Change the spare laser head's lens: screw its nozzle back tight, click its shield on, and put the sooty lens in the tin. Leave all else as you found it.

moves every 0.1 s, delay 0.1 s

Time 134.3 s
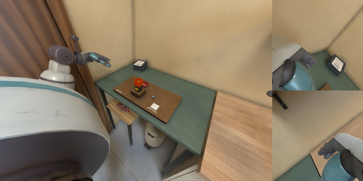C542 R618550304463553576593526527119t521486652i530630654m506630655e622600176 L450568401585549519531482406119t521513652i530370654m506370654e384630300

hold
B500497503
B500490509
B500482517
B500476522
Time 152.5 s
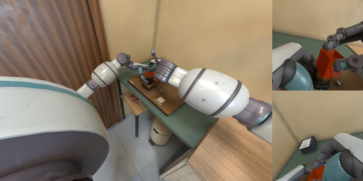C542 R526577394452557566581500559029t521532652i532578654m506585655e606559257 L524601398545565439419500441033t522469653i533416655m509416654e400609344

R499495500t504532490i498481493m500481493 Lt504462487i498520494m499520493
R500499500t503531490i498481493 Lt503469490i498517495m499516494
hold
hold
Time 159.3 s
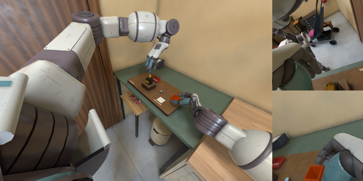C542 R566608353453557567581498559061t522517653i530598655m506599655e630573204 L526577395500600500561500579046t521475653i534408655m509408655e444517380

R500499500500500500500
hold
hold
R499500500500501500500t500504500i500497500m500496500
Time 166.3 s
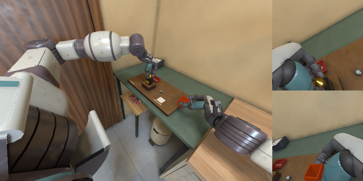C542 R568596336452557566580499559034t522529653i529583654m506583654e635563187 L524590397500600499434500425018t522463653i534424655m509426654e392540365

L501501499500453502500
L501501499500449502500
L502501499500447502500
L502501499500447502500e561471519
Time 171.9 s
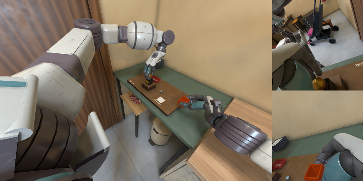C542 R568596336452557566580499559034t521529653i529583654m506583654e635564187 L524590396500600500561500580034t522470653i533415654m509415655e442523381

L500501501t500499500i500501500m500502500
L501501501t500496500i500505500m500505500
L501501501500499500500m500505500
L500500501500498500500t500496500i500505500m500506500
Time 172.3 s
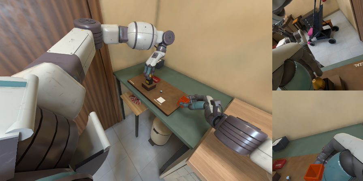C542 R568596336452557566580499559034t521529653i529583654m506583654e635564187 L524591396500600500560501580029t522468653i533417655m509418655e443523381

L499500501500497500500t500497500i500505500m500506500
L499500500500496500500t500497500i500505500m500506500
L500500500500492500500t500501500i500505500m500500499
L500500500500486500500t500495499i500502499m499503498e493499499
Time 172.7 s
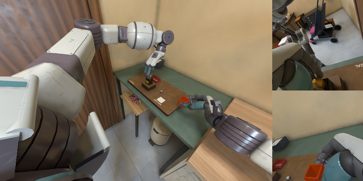C542 R568596336452557566580499559034t521529653i529583654m506583654e635564187 L524590396500600500556500583023t521466653i534423655m510423655e442523381

L500500500500476500500t501483496i499506498m499509496
L500500500500467500500t503474492i498510496m499514495
L500500500500458499500t504471490i498512496m499515494e469508496
L500499500500451499500
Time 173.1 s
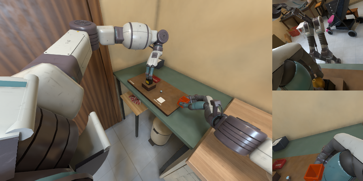C542 R568596336451557566580499559034t521529653i529583654m506583654e635564187 L524591396499600500522500598020t521464653i533423654m509423654e437525380

Rt503529492 L499499500500447499500i498513496e452509490
L499499500500447499500t502473491
L500499499500447499500
L499499499500447499500
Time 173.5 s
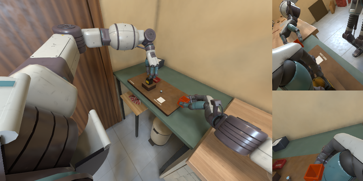C542 R568596336451557566580499559034t521529653i529583654m506583654e635564187 L524591396499600500451499587019t522463653i534423654m508424654e420528377

L500499500500448499500
L500499500501451498500
L500499499501454498500
L500499499501457499500
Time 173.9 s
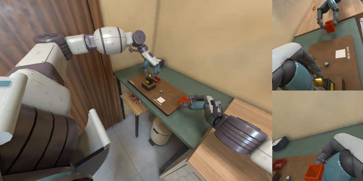C542 R568596336451557566580499559034t522529653i529583654m506583654e635564187 L524591397499600500406499533019t522463653i534423654m508424654e400536369

L500499499500460499500
L500499499501462499500
L500499499501463499500
L500499499501463500500
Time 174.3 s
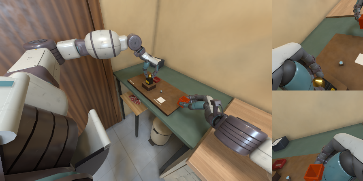C542 R568596336451557566580499559034t522529653i529583654m506583654e635564187 L524591397500600499403499477019t522463653i534423654m508424654e390540364

L500499499501463500500
L501500499501462501500
L501500499501459501500
L500500499501457501500
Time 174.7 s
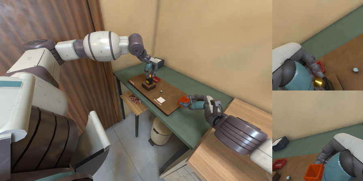C542 R568596336452557566580499559034t522529653i529583654m506583654e635564187 L524591397500600499428499431019t522463653i534423654m508424654e390541364

Re500501500 L500500500501454501500e532481518
L501500500501451501500
L500500500501445502500
L500501500501444502500t501473491i498513495m500513495e562469523
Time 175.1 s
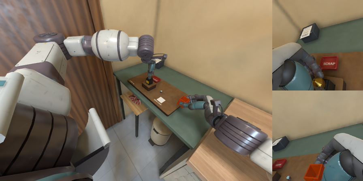C542 R568596336452557566580499559034t522529653i529583654m506583654e635564187 L524590396502600499484499401019t522463653i534423654m508424654e401535370

L501501500500446502500
L500500500500446502500e559477516
L500500500500447503500
L500500501500447503500e552482508
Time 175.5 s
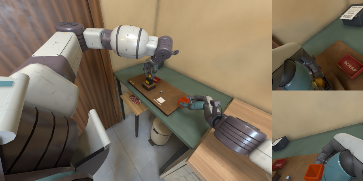C542 R568596336452557566580499559034t522529653i529583654m506583654e635564187 L524591397502600500557499418019t521463653i534424654m509423654e423526378

Re501499501 L500501500499447502500e546475504
L500500500500450502500e538473500
L500500501500467502500
hold
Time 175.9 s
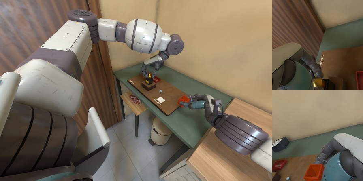C541 R568595336452557566580499559034t522529653i529583654m506583654e635562187 L524590396501600501597499475019t521463653i534424654m509423655e440515379

hold
hold
Lt502479494i498509497m499510496
L500500501t501493498i499503499m500504499
L500500501500499500500t500501500i500499500m500499500
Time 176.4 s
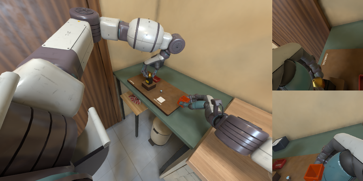C542 R568595336452557566580499559034t522529653i529583654m506583654e635563187 L524589396500600500598500479020t521464653i534424654m509423655e443514379

hold
Li500499500m500499500
L500500500500504500500t500500499i500499500m500499500
L500501500500522500500t500502500i500497500m500497500e490498499
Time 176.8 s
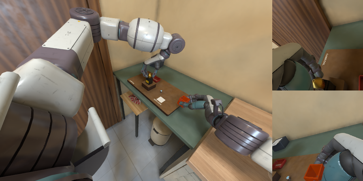C542 R568595336452557566580499559034t522529653i529583654m506583654e635563187 L524589396500600500598500478024t521466653i534422654m509421655e443514379

L500501500500541500500t500505500i500494500m500492499
L500499499500552499500t501505500e465501495
L499501498500554499500t501502500i500496500m500496499e454514494
L499499499500555499500m500499500
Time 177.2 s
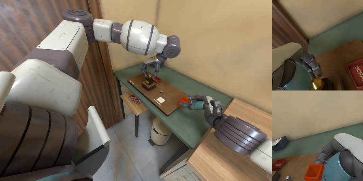C542 R568596336451557566580500559034t522529653i529583654m506583654e635563187 L524590397500600499572500430035t521471653i534416654m509414654e436515378

L500500499500555499500m500501500e441536490
L500499500500554499500
L499500500500553499500t500499500
L499499500500552498500
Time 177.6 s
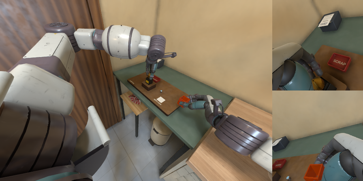C542 R568595336452557566580499559034t522529653i529583654m506583654e635563187 L524590396498600499504499400034t521470653i534415654m509415654e414526374

L499498499500550497500
L500499499500547497500
L500499500500544498500
L500500501499542498500
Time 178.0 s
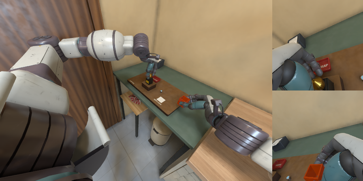C542 R568595336452557566580499559034t522529653i529583654m506583654e635563187 L524590396499600500439499421034t521469653i534415654m509415654e395537367

L500499501499540498500
L500499501499539498500
L500499501499538499500
L500500501499538499500
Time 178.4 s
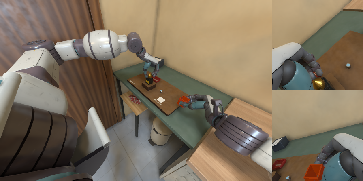C542 R568595336452557566580499559034t522529653i529583654m506583654e635563187 L524589396499600500406499466034t521469653i534415654m509415654e389541363

L501500500499538499500
L501500500499539499500
L501500500499541500500e525486514
L501500501499544500500
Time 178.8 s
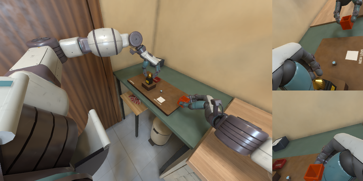C542 R568595336452557566580499559034t522529653i529583654m506583654e635563187 L524590396500600500402500520034t521469653i534415654m509415654e393539366

L501500501499547500500e539482518
L501501500499550501500
L501499500500552501500e551481519
L501500500500554501500
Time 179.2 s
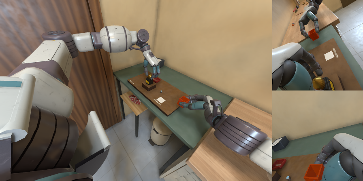C542 R568596336452557566580499559034t522529653i529583654m506583654e635563187 L524590397501600501436500577034t521469653i534415654m509415654e408533373

L501500500500555501500e557484516
L501500499499555501500
L501499499500555501500e551483509
L500500500500555502500
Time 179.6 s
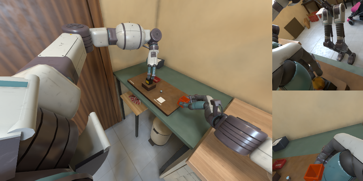C542 R568596336452557566580499559034t522529653i529583654m506583654e635563187 L524590397502600500507500600034t521469653i534415654m509415654e428527379

L501499500501551502500e538487504
L501500499500533502500
hold
hold
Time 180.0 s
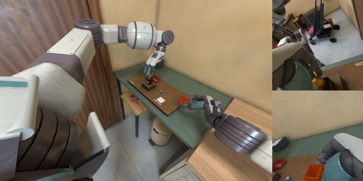C541 R568596336451557566580500559034t522529653i529583654m506583654e635563188 L524591397500600499561500579034t521469653i534415654m509415654e443523381

hold
L499499500t500499500
L499499500t500496500i500503500m500504500
L499500500500499500500
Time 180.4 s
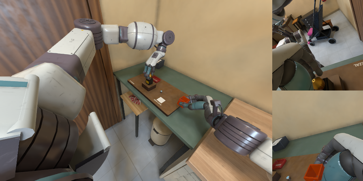C542 R568596336452557566580499559034t522529653i529583654m506583654e635563187 L524590396500600500561500580033t521469653i534415654m509415654e443523381

L500500500500498500500t500497500i500503500m500504500
L500500500500497500500t500497500i500503500m500504500
L500500500500496500500t500502500i500503500m500504500
L500500500500492500500i500503500m500504500
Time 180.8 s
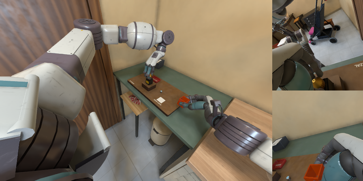C542 R568596336452557566580499559034t522529653i529583654m506583654e635563187 L524590397500600500558500581025t521466653i534420654m509420654e442523381

L500500500500486500500i500503500m500499500
L500500500500476500500i500503500e485502498
L500500500500467500500i500503500
L499499500500458500500t500495500i499501500m500502500e468505495
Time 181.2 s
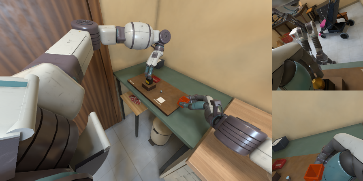C542 R568596336451557566580500559034t522529653i529583654m506583654e635563187 L524590396499600500529500596026t521468653i534423654m509420654e437524380

L499499500500451499500t501484496i498505498m499508497
L499499500500448499500t502475492i498510496m499513495e452510490
L500499500500447499500t503474492i498512496m499513495
L500498500500447499500t503475492i498513496m500514495
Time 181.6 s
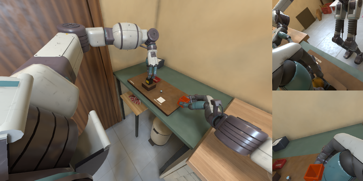C542 R568595336452557566580499559034t522529653i529583654m506583654e635563187 L524590397499600500469499595020t521463652i534424654m508421654e424527378

L500498500500447499500
L500498500500448498500
L500498499501450498500
L499499499501454498500
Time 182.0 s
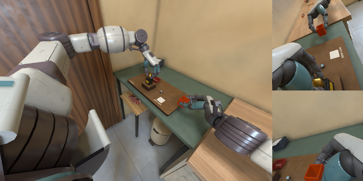C542 R568596336451557566580499559034t522529653i529583654m506583654e635563187 L524590397498600500413499549019t521463652i534425654m509422654e404534371

L500499499501457498500
L500499500500460499500
L500499500500462499500
L500499500501463499500
